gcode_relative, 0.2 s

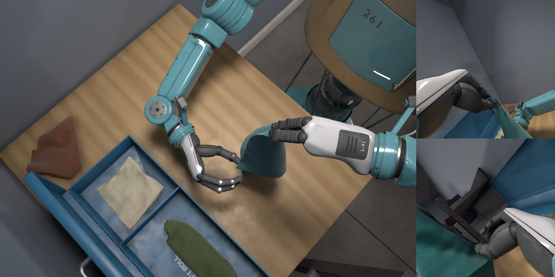R 522 -40 1021, -54 84 -3, 84 54 0, 23, tips 15 28 124, 21 65 126, 4 66 125. L 476 -17 1253, 14 -62 -77, -58 58 -57, 0, tips 13 -39 125, 20 -50 125, 4 -49 126. Base. Camera 682 18 1773, -22 -20 -96, -69 72 1

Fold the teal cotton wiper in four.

T1 G91 G1 X-1.0 Y0.2 Z1.0 A0.0 B0.0 C0.0 S14.8
T1 M100 (index) 0.0 -1.7 0.1
T1 M100 (middle) 0.0 -1.8 0.0
